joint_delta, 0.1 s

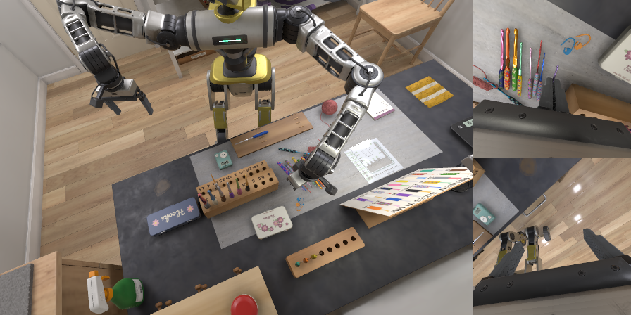R joints -7 112 19 123 -66 87 -143, 323 -336 253, 0 0 -100, 0 -100 0, 110. L joints 80 42 -92 75 97 -82 68, 498 233 58, -14 -15 -98, 58 -81 4, 2. Torso joints 350. Base. Camera 822 113 835, -47 -12 -87, -6 99 -10

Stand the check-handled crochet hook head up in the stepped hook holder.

R499498498501497498500500 L554550489687403547591498 T502 B500500500
